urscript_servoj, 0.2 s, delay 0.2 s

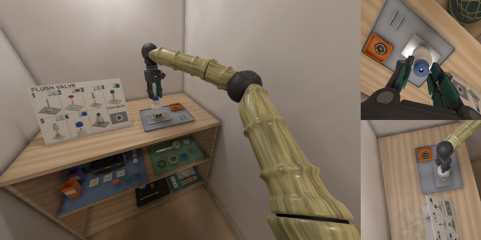R joints 111 10 88 63 108 100 -164, 857 91 175, 1 0 -100, -62 78 0, 43. Torso joints 402. Base. Camera 139 -7 451, 84 -7 -54, -8 -100 0
servoj([1.9325, 0.1694, 1.5275, 1.1055, 1.8779, 1.7429, -2.8560])
rq_move(158)
set_torso([0.402])
set_base([0.000, 0.000, 0.0000])

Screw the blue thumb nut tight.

rq_move(194)
